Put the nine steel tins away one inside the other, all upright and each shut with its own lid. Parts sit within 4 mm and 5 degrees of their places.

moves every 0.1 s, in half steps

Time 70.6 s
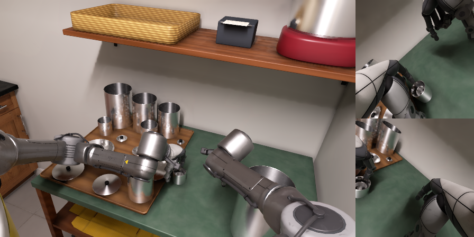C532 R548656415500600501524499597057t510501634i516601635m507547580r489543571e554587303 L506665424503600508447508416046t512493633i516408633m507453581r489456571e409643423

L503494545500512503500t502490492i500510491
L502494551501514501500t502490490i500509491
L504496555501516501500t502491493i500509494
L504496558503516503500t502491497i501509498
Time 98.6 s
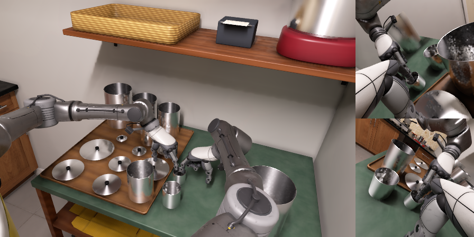C532 R523668422494600503413493549057t510501634i516601635m507547580r489543571e536602326 L496668437506600496413507549057t510500634i517399636m507453580r489456571e386616439

R497514497 L500512497
R500506494 L496506499
R503500492 L494502500
R506498492 L494498500
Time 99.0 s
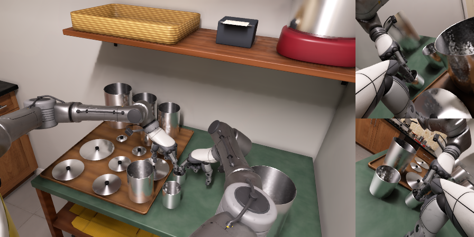C532 R524670421494600503413493549058t510501634i516603635m507547580r489543571e535602327 L495670438506600497413507549058t510500634i516398636m507453580r489456571e386616439

R507498493i500499501 L494498500
L494498500
Ri500497501
Ri500496501
R500496494i500495501 L500496497i499504500
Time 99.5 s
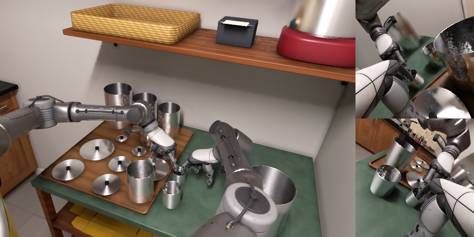C532 R525670421494600503413493548059t510501634i516604635m507547580r489543571e535602326 L494670438506600497413507549059t510500634i516396635m507453580r489456571e385616439

R500486494 L500486497
R500474494i500494500 L500474497i500505500
R499452496 L497452497
R500436494 L497434497i500506501
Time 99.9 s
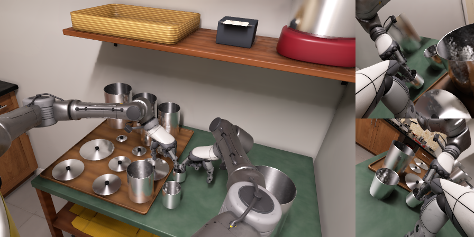C532 R524665421494600503413493548058t510501634i516603635m507547580r489543571e537600325 L495665438506600496413507549059t510500634i516396635m507453580r489456571e385614439

R500424489i500494501 L497424494i500506501
R496426479500504500500e527460476 L496426484500502500500i500507501
R489444452500516500500e556462442 L495444469500514500500
R478466423500528500500i500493501e576466403 L492466452500526500500i501507501
